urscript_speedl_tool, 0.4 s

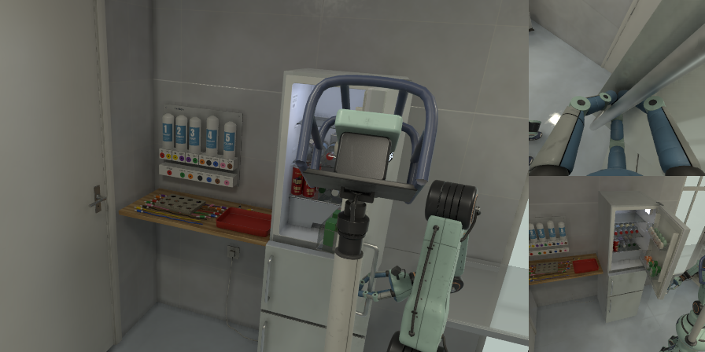R 350 691 1037, -91 37 15, 16 -1 99, 1, tips 0 -9 147, 8 5 146, -6 4 147. Base. Camera 925, 2 31 95, 100 -7 0

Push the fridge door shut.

speedl(in_tool([0.093, 0.092, 0.231, -0.09, 0.17, 0.04]), a=5)
rq_move(255)
set_thumb([0.000, 0.006, 0.000])
set_index([-0.012, -0.008, 0.000])
set_middle([0.000, 0.000, 0.000])
set_base([0.000, 0.000, 0.000])
